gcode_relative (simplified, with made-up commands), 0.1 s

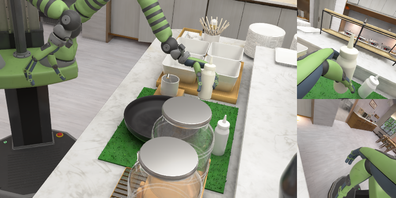R 510 97 290, -1 4 -100, 2 -100 -4, 102, tips 15 -18 143, 23 98 144, 7 99 144. L 575 760 222, 78 4 -62, -2 -100 -9, 55, tips 14 -5 148, 23 -72 144, 5 -78 146. Camera 1776 45 1013, -79 30 -54, 31 95 7

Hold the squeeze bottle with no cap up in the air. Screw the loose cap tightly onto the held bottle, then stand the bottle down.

T1 G91 G1 X0.0 Y0.0 Z0.0 A0.0 B0.0 C0.0 S101.9
T2 G91 G1 X4.2 Y21.9 Z-6.9 A0.0 B0.1 C3.8 S39.3
